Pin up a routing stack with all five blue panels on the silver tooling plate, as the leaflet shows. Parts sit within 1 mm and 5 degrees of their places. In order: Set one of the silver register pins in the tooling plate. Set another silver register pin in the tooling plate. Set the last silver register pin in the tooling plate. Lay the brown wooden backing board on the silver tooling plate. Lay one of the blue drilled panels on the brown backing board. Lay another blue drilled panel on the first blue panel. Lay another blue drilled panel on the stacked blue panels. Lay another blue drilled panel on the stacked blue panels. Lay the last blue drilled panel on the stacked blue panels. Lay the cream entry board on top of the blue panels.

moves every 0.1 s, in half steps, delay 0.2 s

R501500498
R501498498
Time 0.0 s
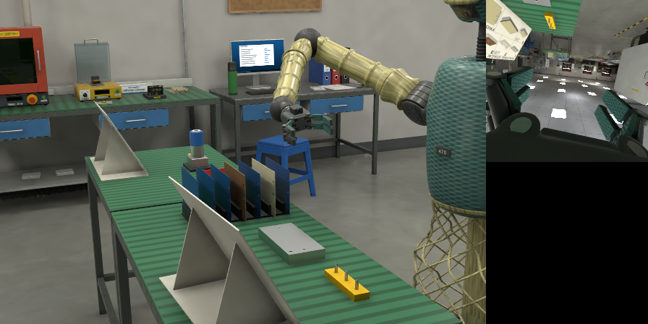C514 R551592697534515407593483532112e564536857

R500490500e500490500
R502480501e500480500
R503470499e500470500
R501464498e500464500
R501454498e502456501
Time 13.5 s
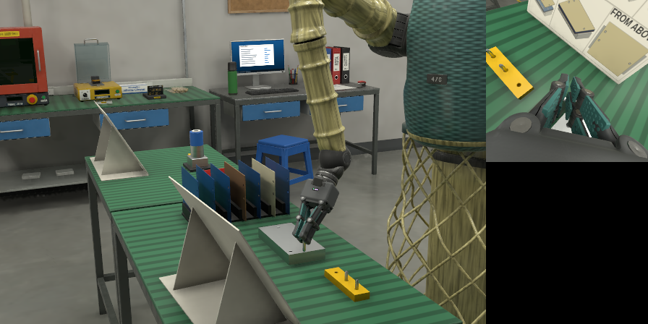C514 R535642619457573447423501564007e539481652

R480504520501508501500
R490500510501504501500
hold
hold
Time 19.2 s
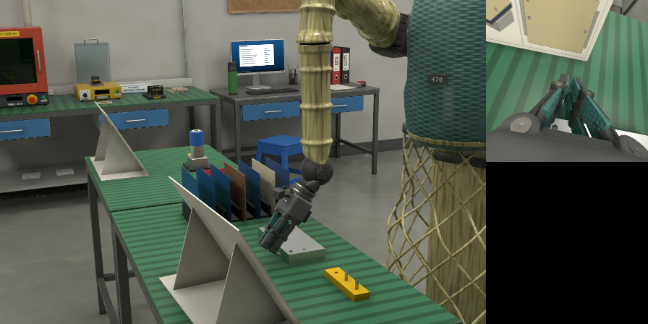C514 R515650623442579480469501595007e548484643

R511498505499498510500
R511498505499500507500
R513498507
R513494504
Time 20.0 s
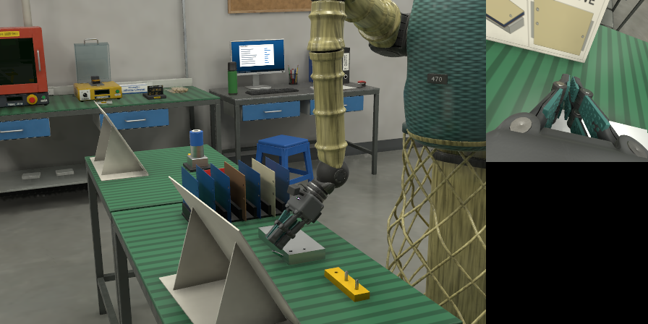C514 R521648626434571476466500594000e554487639

R511496503
R507496501
hold
R501500501
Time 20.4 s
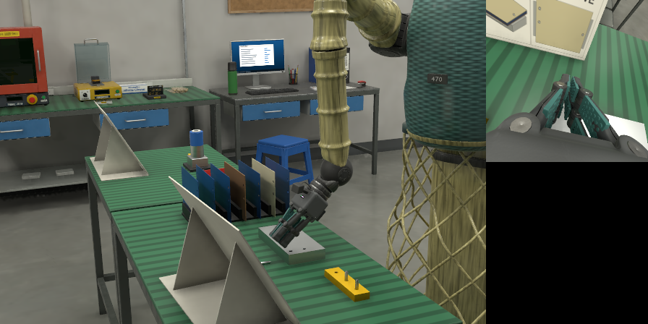C514 R523647626434571476466500594004e555486638

R500500500500500500518
R497500500500500497500
R494498497503500491500
R486500495507500484500
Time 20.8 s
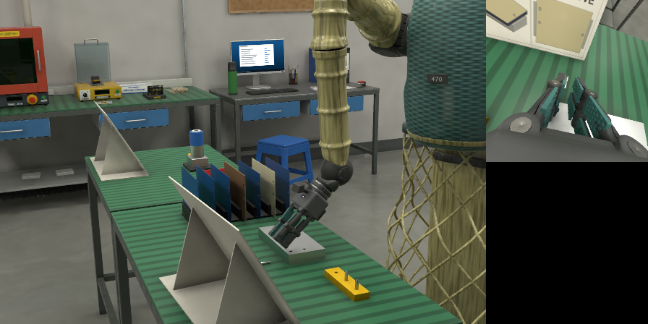C514 R523647626435572476466500594022e554485639

R477500495508502477500
R473500493509502470500
R473498493509502467500
R470500493511502466500
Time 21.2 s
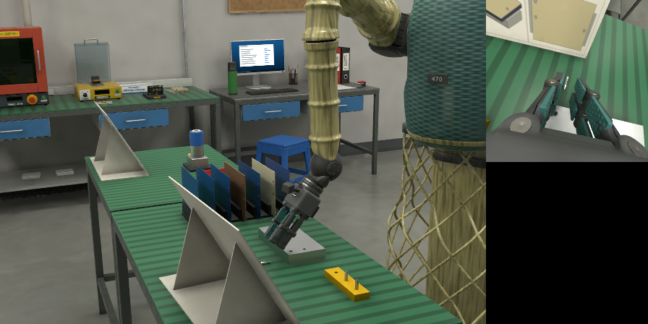C514 R519647625444580480467500594022e551482642

R470500493511502466500
R473504490511500466500
R473510490509500467500
R470516491511502469500
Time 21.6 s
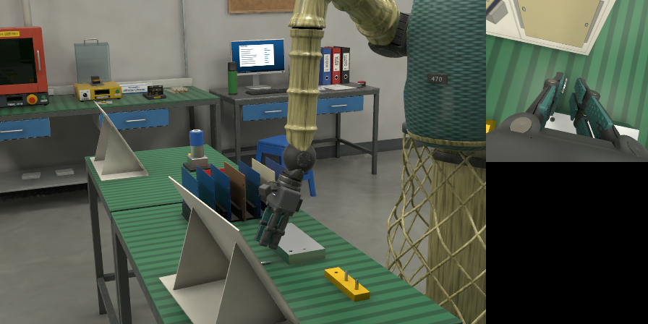C514 R512648624469594489468501595022e549476646

R472522492509502470500
R477524492508500474500
R482522496507500479500
R487518496505500486500
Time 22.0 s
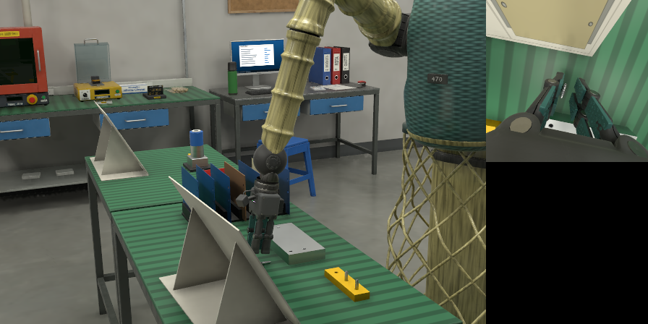C514 R506652622490599496469501595022e553483640

R491512497503500491500
R496504499501502496500
hold
hold
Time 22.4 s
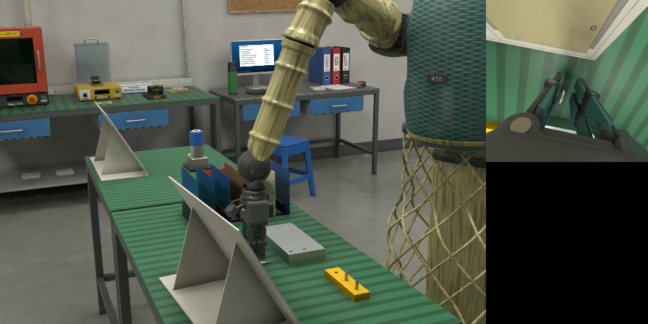C514 R504655621498600499470500595022e553488639

hold
hold
R501510499
R503518497
R501522499
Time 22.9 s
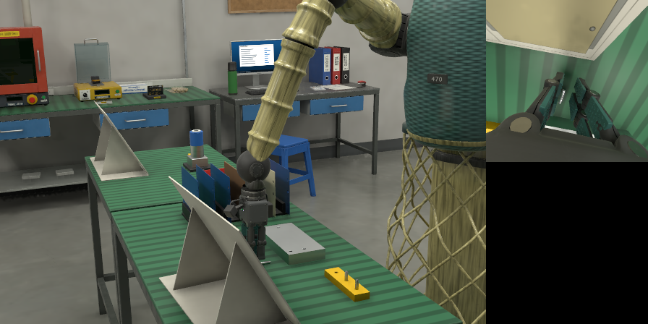C514 R504655621498600499470501596022e553489638

R501518499
R501516499500498500500
R500512500
R500506500
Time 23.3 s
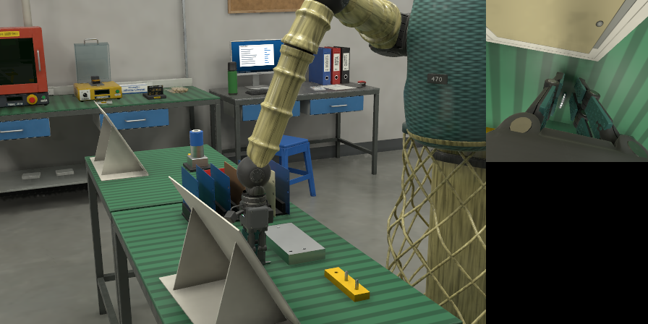C514 R504660621498600499470500595022e552493638

hold
R500502500500500500478
hold
hold
hold
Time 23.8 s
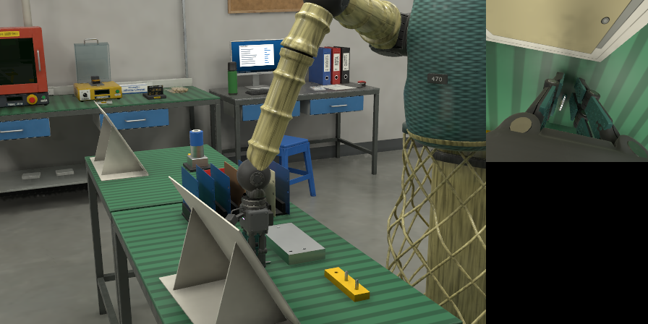C514 R504661621499600499470500595019e552494638

hold
hold
R503492500497500506500
R504482501496500513500
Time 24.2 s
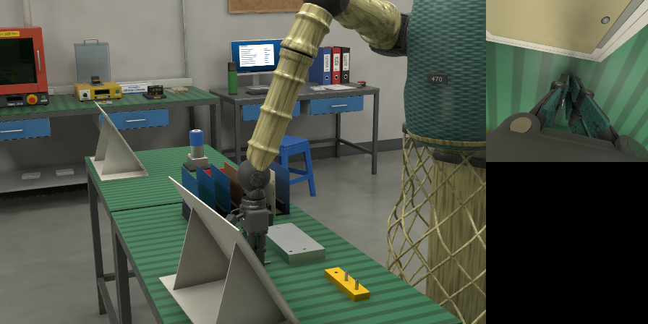C514 R504661621498600499470500595007e552494638

R506466503493500521500
R509456503492498526500
R510452504490498527500
R510458504489498528500
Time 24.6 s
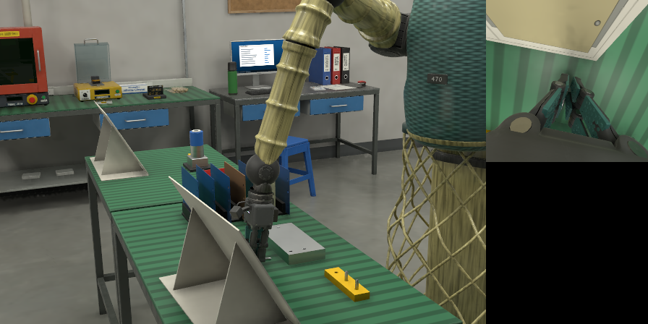C514 R505654621484599494469501595007e551485641

R513464504489498528500
R517470505491498530500e462472542
R520476505489498531500e465490533
R523482505488498533500e476506516
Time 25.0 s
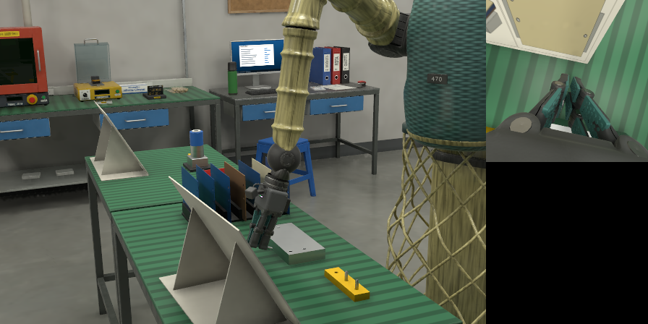C514 R508646622464592486467501594007e545476650

R526486505488498533500e493516499
R528492505488498533500
R531498505488498536500
R533500507486498537500
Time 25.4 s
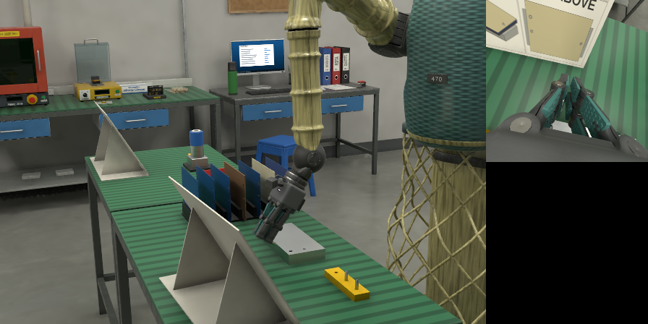C514 R513643623443579478465502594007e543478650

R537502505488496536500
R535504507488498536500
R534506508488498536500e522574460
R533506507486498534500e501580476
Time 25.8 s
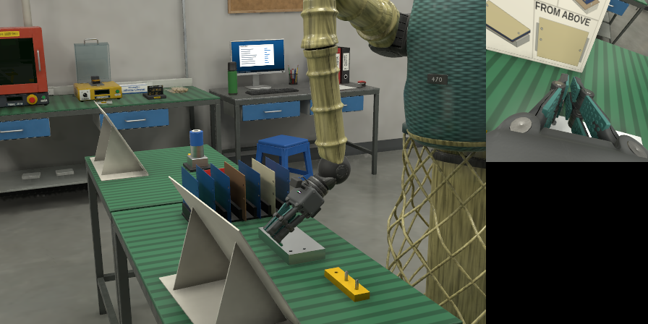C514 R520642625426560470463501593007e550489640

R527504507488498530500e508572477
R523504505490498524500e504562484
R517502503495498517500e487544499
R510504501497500509500e483530506
